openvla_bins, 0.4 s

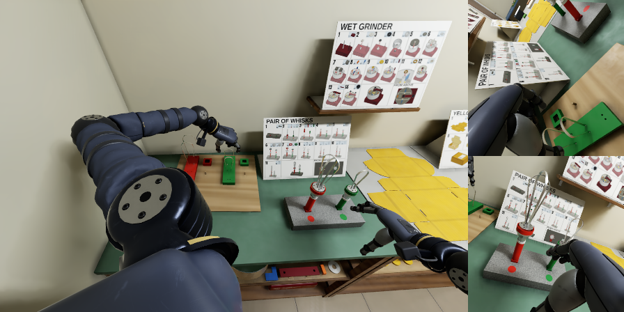R 361 208 508, -24 51 82, 18 -81 56, 96, tips 15 -12 123, 21 106 124, 4 106 125, -13 107 122, -28 104 102. L -25 -24 798, 0 55 83, -100 -1 1, 45, tips 15 -5 125, 15 -88 126, 6 -43 74, -10 -40 66, -21 -39 60. Base. Head 61 42. Camera 681, 0 -75 -67

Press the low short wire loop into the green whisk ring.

128 128 128 128 128 128 255 128 128 128 128 128 128 128 128 128 128 128 128 128 128 128 128 132 132 128 126 126 120 128 128 128 128 128 128 128 128 128 128 128 128 128 128 128 128 128 128 128 128
